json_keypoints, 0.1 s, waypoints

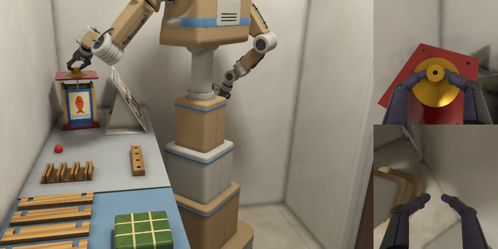R 122 -333 791, 41 -1 -91, 25 -96 12, 21, tips 0 -19 146, 0 19 147. L 539 285 1064, 75 -16 -64, -20 -98 0, 27, tips 0 22 145, 0 -22 146. Base. Camera -850 1271 1341, 56 -76 -32, -80 -60 2
{"right": {"points": [73.3, -332.2, 900.6, 117.0, -313.4, 788.5, 127.2, -352.9, 793.4], "thumb": [0.0, -19.0, 146.0], "index": [0.0, 18.7, 146.5]}, "left": {"points": [448.8, 303.6, 1140.7, 534.3, 261.7, 1063.9, 543.9, 307.9, 1063.9], "thumb": [0.0, 21.6, 145.4], "index": [0.0, -22.2, 146.1]}, "base": [0.0, 0.0, 0.000]}

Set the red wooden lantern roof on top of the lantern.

{"right": {"points": [72.8, -331.9, 900.8, 116.5, -313.1, 788.7, 126.7, -352.4, 793.6], "index": [0.0, 19.1, 146.5]}, "left": {"points": [448.9, 303.7, 1123.7, 535.3, 268.4, 1046.5, 542.2, 300.6, 1046.5], "thumb": [0.0, 5.6, 139.1], "index": [0.0, 4.0, 135.6]}, "base": [0.5, -0.5, 0.000]}
